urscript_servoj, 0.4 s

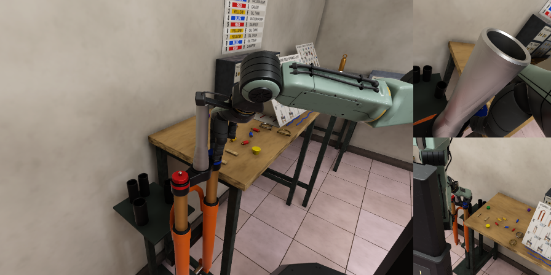R joints -28 -6 107 -37 -90 87, 483 74 307, 13 7 -99, 50 -87 0, 18, tips 20 31 148, 20 81 150, 8 54 76, -13 52 68. Torso joints 819. Base. Camera 300 551 622, 35 -80 -48, -91 -42 3
servoj([-0.4802, -0.1126, 1.8694, -0.6402, -1.5766, 1.5131])
rq_move(216)
set_thumb([0.020, 0.031, 0.148])
set_index([0.020, 0.081, 0.150])
set_middle([0.008, 0.054, 0.076])
set_ring([-0.013, 0.052, 0.068])
set_torso([0.819])
set_base([0.000, 0.000, 0.0000])

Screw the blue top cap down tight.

servoj([-0.5085, -0.0349, 1.7915, -0.6687, -1.7429, 1.7219])
rq_move(250)
set_thumb([0.022, 0.053, 0.142])
set_index([0.023, 0.059, 0.144])
set_middle([0.008, 0.053, 0.076])
